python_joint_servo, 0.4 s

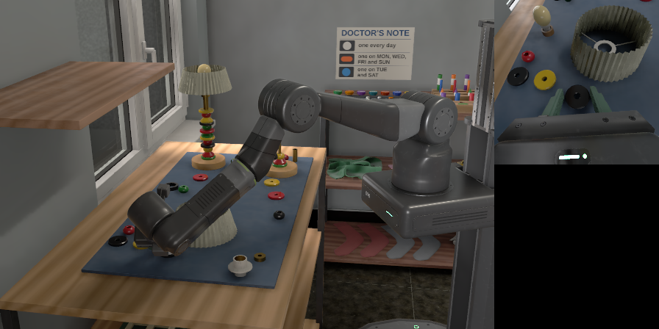R joints -19 84 36 -36 90 -46, 727 36 24, -18 -68 -71, -97 26 0, 51. Torso joints 454. Base. Camera 838 1338 699, -22 -91 -34, -97 24 -2
arm.servo_j([-0.332, 1.458, 0.630, -0.625, 1.564, -0.801])
arm.gripper.move(0.051)
torso.move(0.454)
base.move(0.000, 0.000, 0.000)

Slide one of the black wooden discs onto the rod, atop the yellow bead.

arm.servo_j([-0.331, 1.447, 0.638, -0.625, 1.567, -0.803])
arm.gripper.move(0.041)
